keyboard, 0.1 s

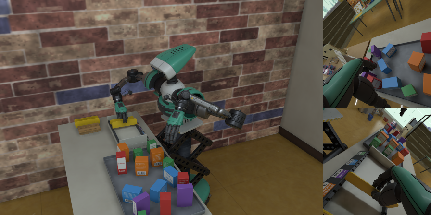R -264 998 1811, 3 100 -6, 40 -7 -91, 0, tips 15 38 124, 23 52 125, 6 52 125, -11 42 56, -22 42 51. L 52 828 1346, 1 100 -1, 51 0 86, 96, tips 15 12 123, 21 -106 124, 4 -106 125, -13 -107 122, -28 -104 102. Base. Camera 1914, 0 44 90, 100 0 0

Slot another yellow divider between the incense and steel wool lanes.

R> f2 s2
